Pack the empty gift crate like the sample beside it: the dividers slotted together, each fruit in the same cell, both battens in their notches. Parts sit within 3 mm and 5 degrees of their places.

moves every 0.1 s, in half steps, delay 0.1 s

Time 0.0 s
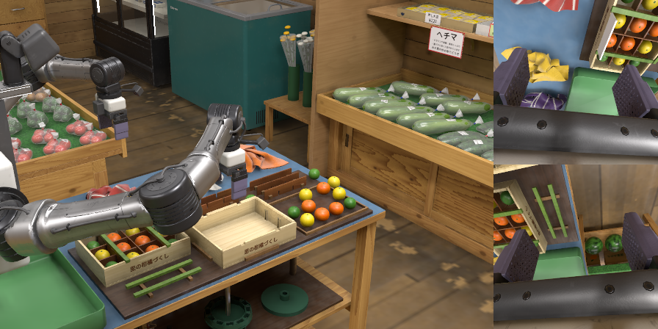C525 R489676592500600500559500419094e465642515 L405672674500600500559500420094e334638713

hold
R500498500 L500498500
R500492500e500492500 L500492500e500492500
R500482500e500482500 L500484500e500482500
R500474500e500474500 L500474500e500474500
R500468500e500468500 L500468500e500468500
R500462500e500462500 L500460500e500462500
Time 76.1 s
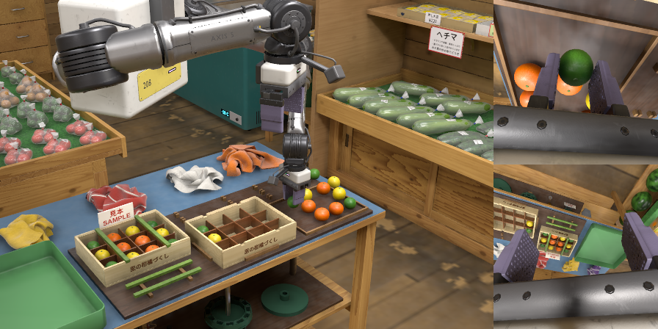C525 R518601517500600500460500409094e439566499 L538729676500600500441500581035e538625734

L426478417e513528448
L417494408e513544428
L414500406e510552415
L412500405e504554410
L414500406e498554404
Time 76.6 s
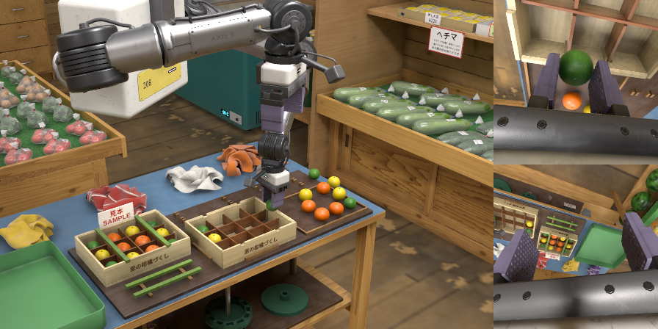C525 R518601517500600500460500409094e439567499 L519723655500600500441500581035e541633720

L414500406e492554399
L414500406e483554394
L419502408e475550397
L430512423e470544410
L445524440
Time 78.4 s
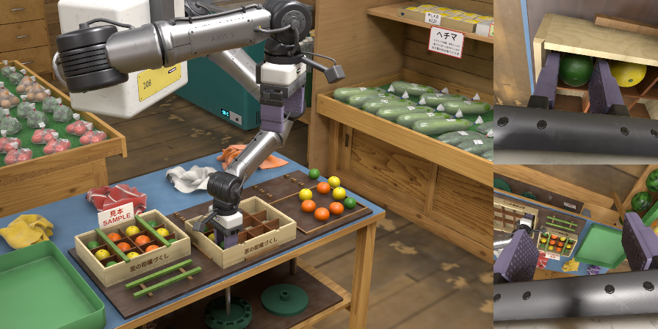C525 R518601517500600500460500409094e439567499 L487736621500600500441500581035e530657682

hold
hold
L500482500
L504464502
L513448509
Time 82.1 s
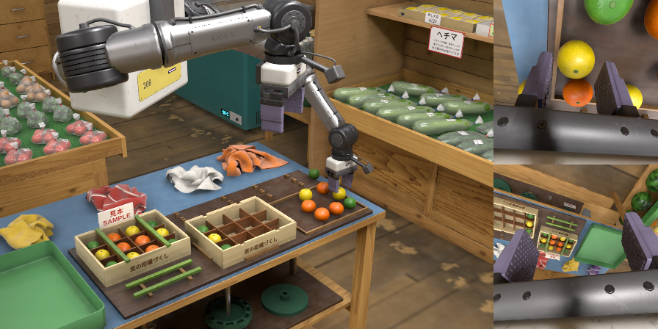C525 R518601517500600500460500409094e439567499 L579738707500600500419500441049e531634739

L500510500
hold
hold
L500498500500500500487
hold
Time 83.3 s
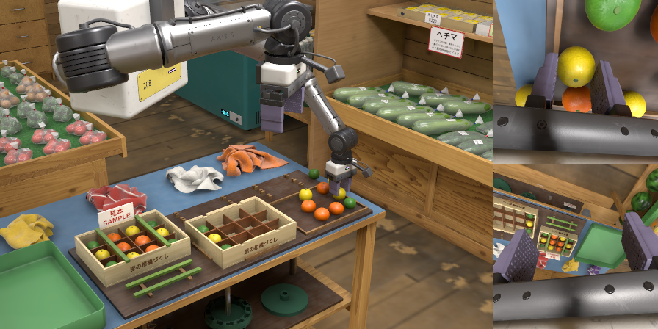C525 R518601517500600500460500409094e439567499 L579740707500600500419500441038e531635738

L498462499
L496436495
L483424485
L460438459
L435462435
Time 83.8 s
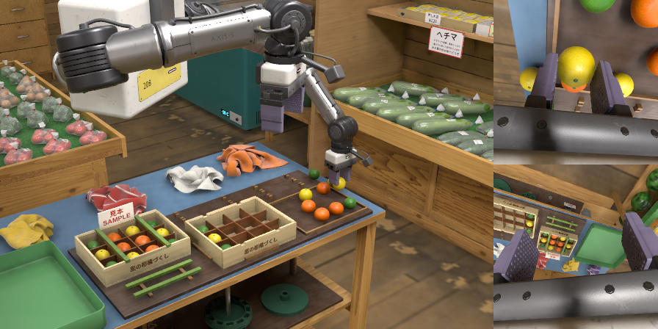C525 R518601517500600500460500409094e439567499 L578730706500600500419500441038e530628745

L415484416e503496499
L407496409e507508486
L407500406e508520475
L406502408e509528469
L406502408e510534463
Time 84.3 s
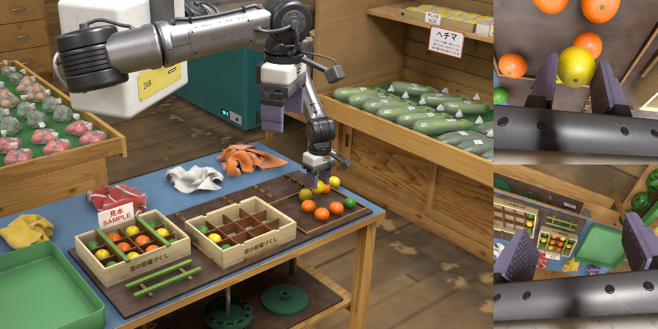C525 R518601517500600500460500409094e439566499 L555723684500600500419500441038e531627744

L406502408e511540454
L407500406e511542445
L407500406
L407500406
L406500408
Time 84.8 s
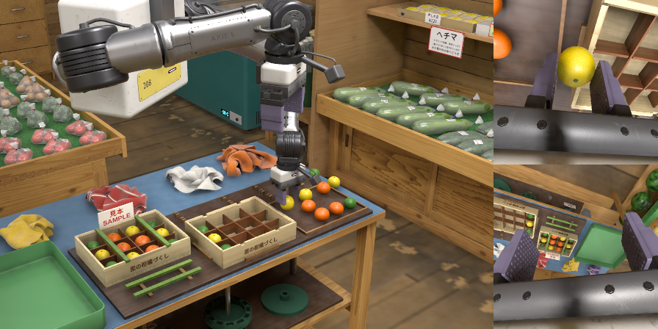C525 R518601517500600500460500409094e439566499 L532723661500600500419500441038e534638731

L407500409
L409502410e493552409
L422510421
L437520438
L462538465
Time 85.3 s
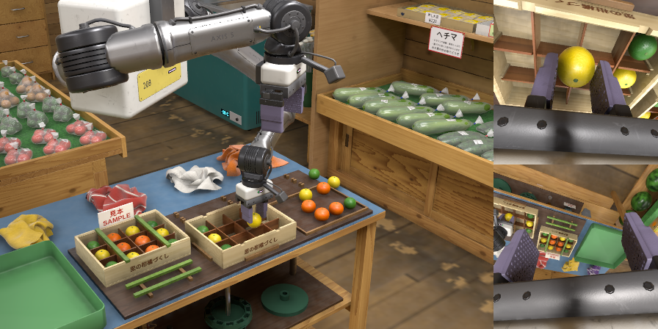C525 R518601517500600500460500409094e439567499 L505724635500600500419500441038e532653708

L483552485
L496550498
L499538502
L502520501
hold
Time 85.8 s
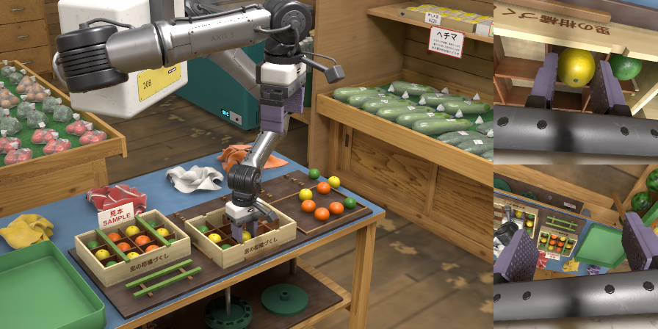C525 R518601517500600500460500409094e439567499 L500735630500600500419500441038e526660702

hold
hold
hold
L500500500500500500506
hold
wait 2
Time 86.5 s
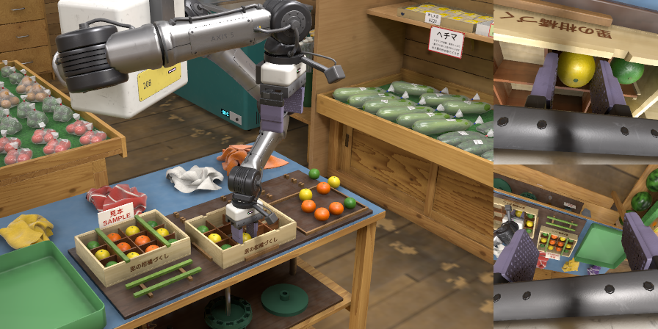C525 R518601517500600500460500409094e439567499 L500736630500600500419500441040e526660702

hold
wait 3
L500482500
L504462502e516482504
L515448510e525470513
L532444521501504498500
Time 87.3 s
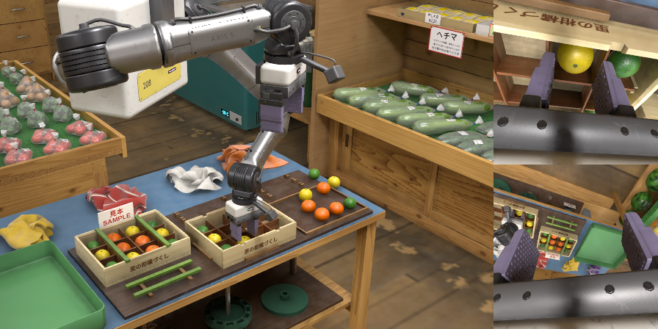C525 R518601517500600500460500409094e439567499 L500732630500600500419500441044e528659702

L558466544500514500500
L585492562500526500509
L603506576500536500500
L607508576500544500500
L607508576500550500500e520438553
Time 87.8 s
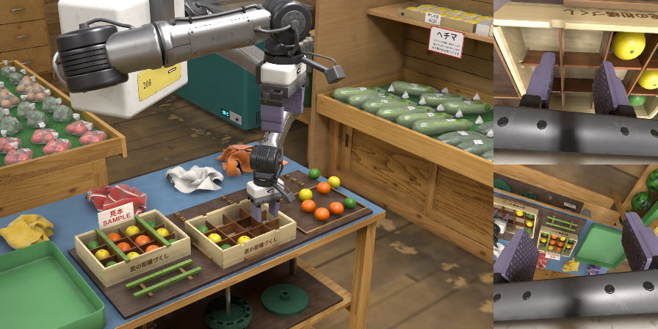C525 R518601517500600500460500409094e439567499 L518725643500600500410500456045e535646716

L606510578500552500500e517440545
L608510579500550500500
L604512577500548500500
L594516567500540500500
L579518557500528500500
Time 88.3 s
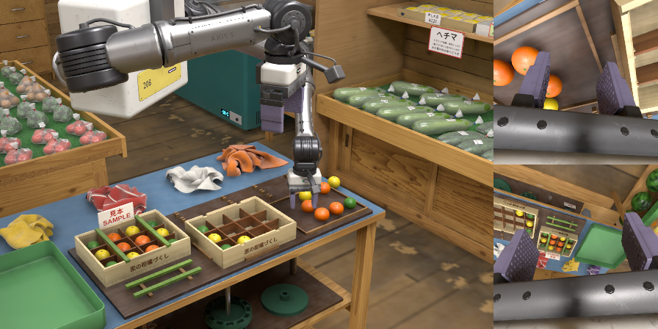C525 R518601517500600500460500409094e439566499 L547728664500600500400500501053e538632728

L556514540501516498500
L535510525501508498500
L515506510
hold
L500500500500500500500
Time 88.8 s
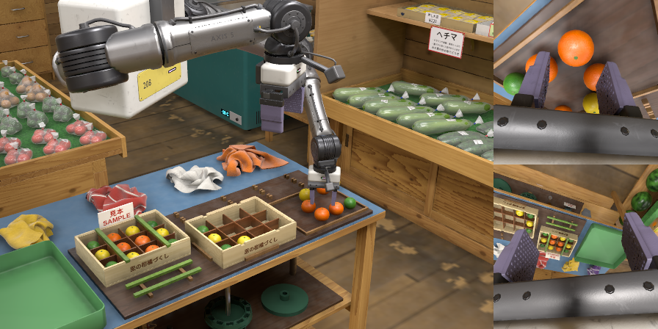C525 R518601517500600500460500409094e439566499 L561731673500600500401500515053e538630730

hold
hold
L498514499
L497530501
L497538501
L500534500e501516480
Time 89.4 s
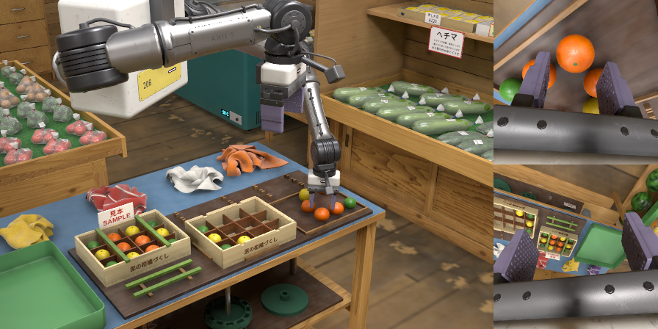C525 R518601517500600500460500409094e439566499 L560735673500600500401500515053e538632728

L500526500
L501518498
hold
L500502500
L503500499500500500487
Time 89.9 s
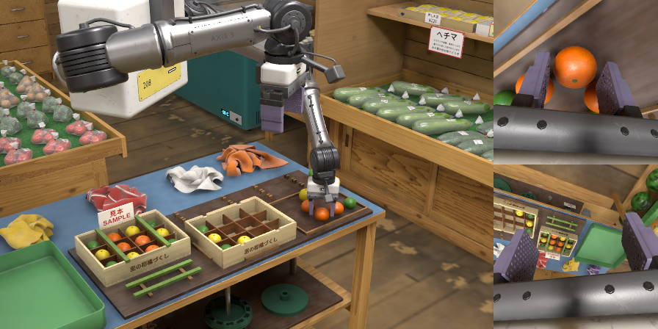C525 R518601517500600500460500409094e439566499 L560741673500600500401500515053e538635725

hold
hold
hold
hold
hold
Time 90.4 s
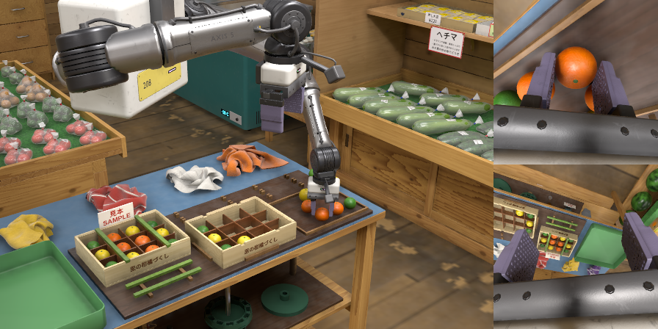C525 R518601517500600500460500409094e439566499 L561741673500600500401500515042e538635725

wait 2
L500482500
L498462499
L496438500
L485424494500502500500
L456434480500506500500
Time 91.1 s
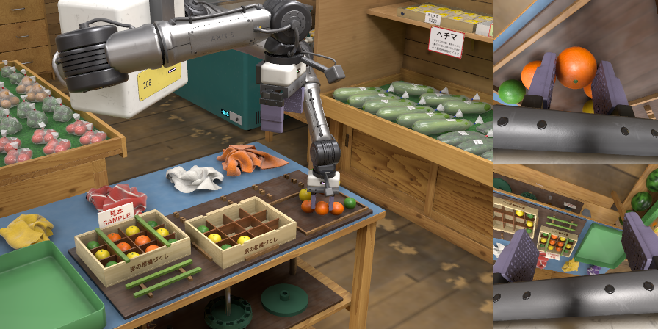C525 R518601517500600500460500409094e439566499 L560733673500600500401500515042e538631729

L425456466500514500500
L400480455500528500500e505500491
L388494451499540502500
L384500446499548502500
L381502447502554501500
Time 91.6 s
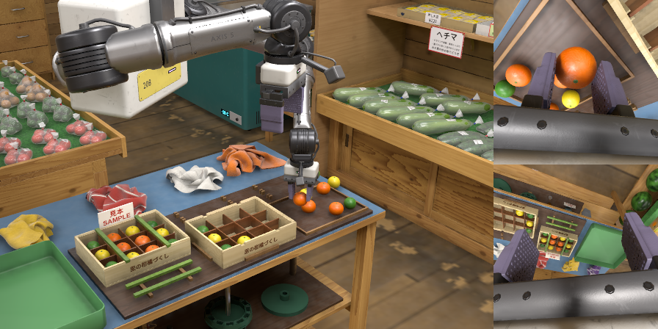C525 R518601517500600500460500409094e439567499 L540723664501600500406501535042e539628730

L383502448500554500500
L385500447500552500500
L384500449500546500500e504540423
L387502448499538502500e499542419
L405510457501522503500
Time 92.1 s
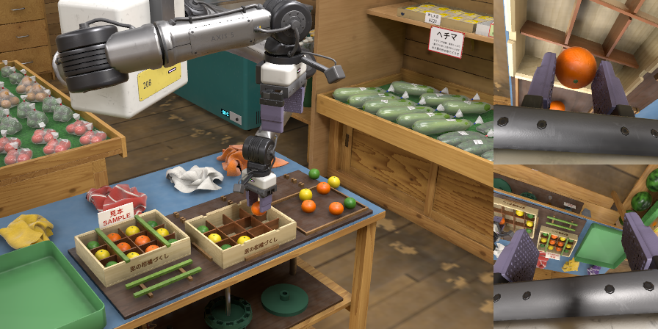C525 R518601517500600500460500409094e439567499 L508723650501600500433501574042e540638714

L424524468
L457540482500502500500
L484550492
L498548499
L500536500
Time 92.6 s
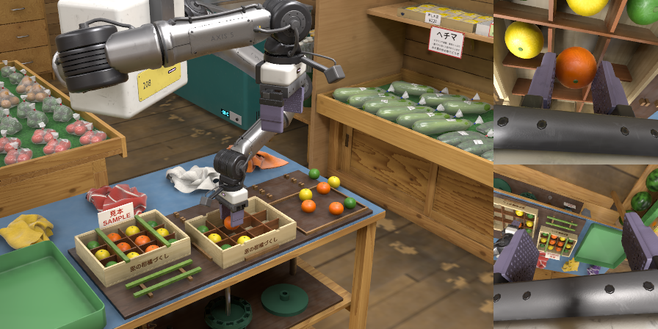C525 R518601517500600500460500409094e439567499 L491731642500600500441500581042e535649701

L500520500
hold
hold
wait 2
L500500500500500500506
hold
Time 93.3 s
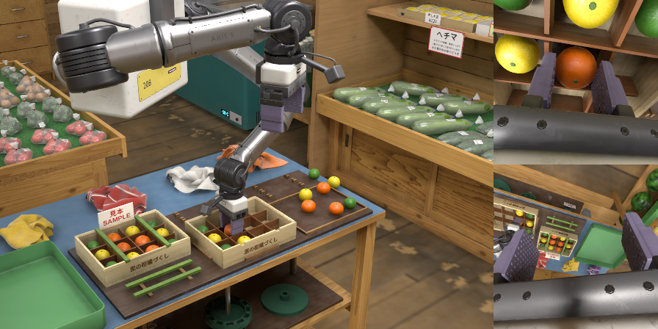C525 R518601517500600500460500409094e439567499 L491736642500600500441500581042e534652701

hold
hold
hold
hold
L500482500
L504462502
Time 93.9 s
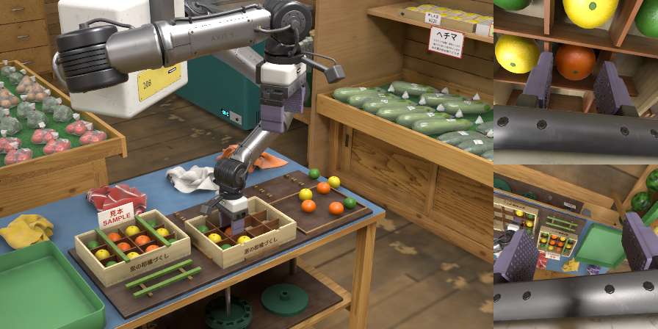C525 R518601517500600500460500409094e439567499 L491736642500600500441500581048e534652701

L517446511
L531444523500498500500
L558466544500494500500e523446555
L585492562500492500505
L604506574500488500500
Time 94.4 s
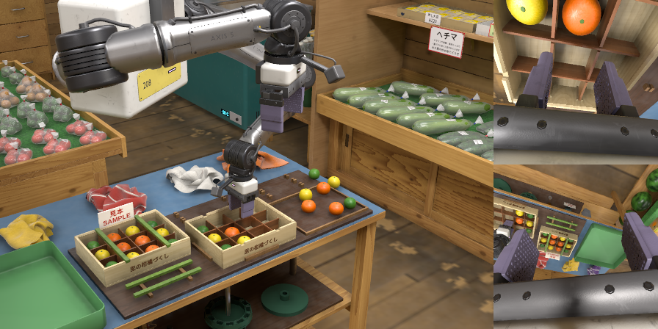C525 R518601517500600500460500409094e439566499 L498725647500600500440500580048e539642709

L606510578500484500500
L608510579500484500500
L608508579500484500500
L608510579500482500500
L604512577500484500500e495464540
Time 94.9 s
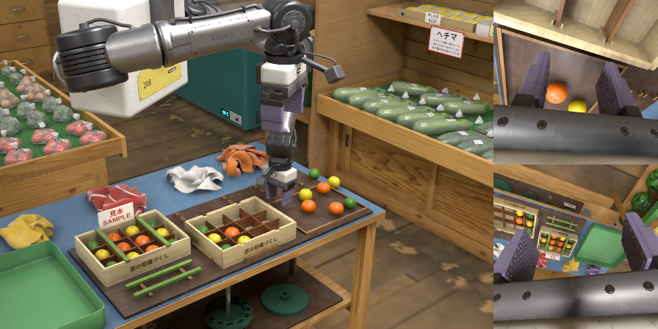C525 R518601517500600500460500409094e439566499 L530727670500600500428500570053e539628730

L593516568501488498500e499472524
L581516558501490498500
L556514540
L535510525500498500500
L515506510
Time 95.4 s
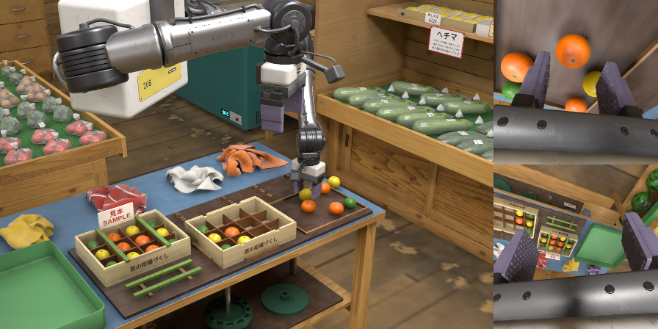C525 R518601517500600500460500409094e439567499 L551731685500600500422500563053e538622737

hold
hold
L500500500
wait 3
L498514499
L496530498
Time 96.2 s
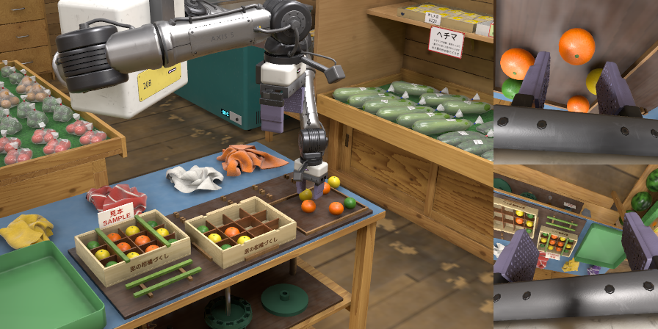C525 R518601517500600500460500409094e439567499 L552731686500600500422500563053e537622737

L496538498
L498536499
L500528500
L500518500
L502508501
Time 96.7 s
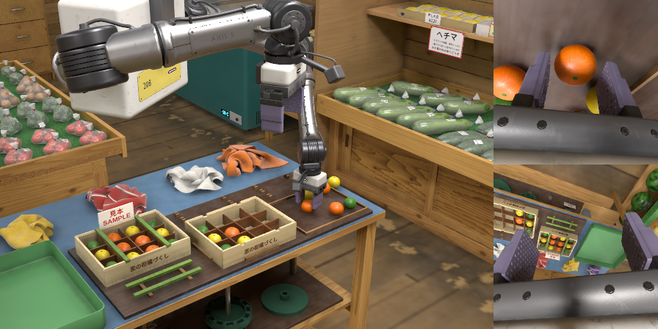C525 R518601517500600500460500409094e439567499 L551740686500600500422500563053e537628733

hold
hold
L498500499500500500487
hold
L500500500
hold
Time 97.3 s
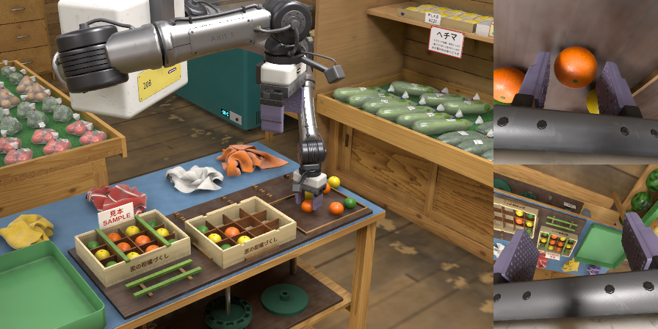C525 R518601517500600500460500409094e439567499 L551741686500600500422500563053e537629733

hold
hold
hold
hold
L500482500
L498462499
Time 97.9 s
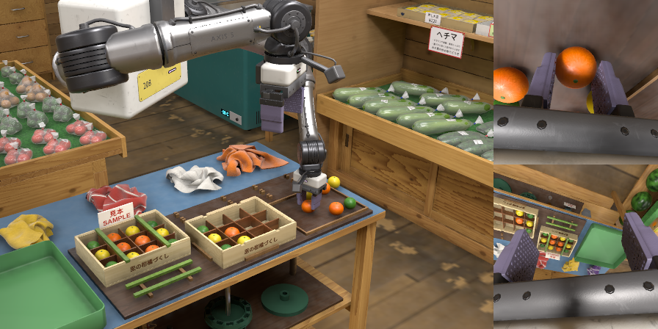C525 R518601517500600500460500409094e439567499 L551741686500600500422500563042e537629733

L495436497
L484422492500498500500
L452434480500486500500e496468525
L419458465500472500500
L396482453500450500500
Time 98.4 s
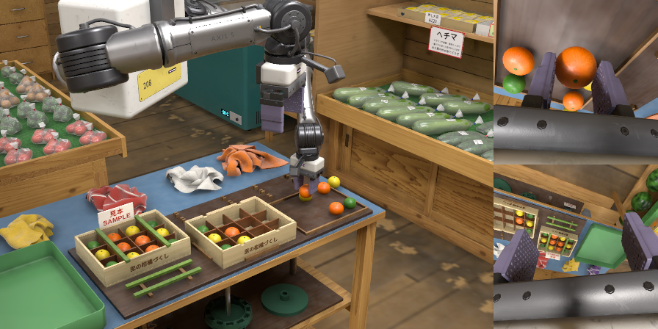C525 R518601517500600500460500409094e439567499 L547725684501600500420501559042e537620740

L387496448499432502500
L389500449499422502500
L394500452500418500500
L395500455500418500500
L392502453499418502500e475572469
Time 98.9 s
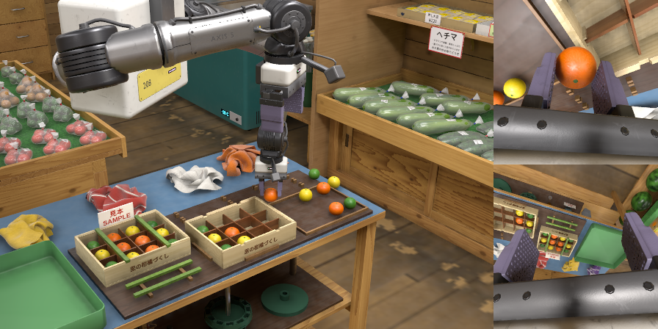C525 R518601517500600500460500409094e439567499 L518723671501600500400501502042e533632738

L387502448499422502500
L385502447500432500500
L398510454500458500500
L419520465500482500500
L455538479500494500500
